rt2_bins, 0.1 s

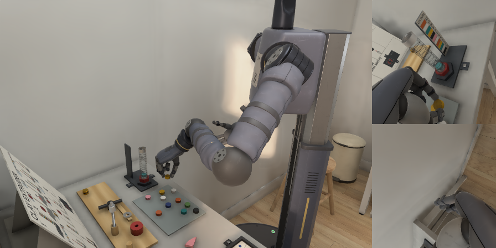R 272 -201 96, 94 32 12, 20 -25 -95, 96, tips 15 -12 123, 21 106 124, 4 106 125, -13 107 122, -28 104 102. L 435 142 67, 0 0 -100, -100 -6 0, 7, tips 15 -30 124, 16 -61 125, 6 -44 70, -10 -40 61, -21 -40 55. Base. Camera 279 1027 638, 9 -92 -38, -100 -10 0

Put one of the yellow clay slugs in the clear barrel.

0 128 128 128 128 128 128 0 128 128 128 128 128 128 128 128 128 128 128 128 128 128 128 133 127 145 128 128 123 255 128 128 128 128 128 128 128 128 127 128 127 127 128 128 128 128 128 128
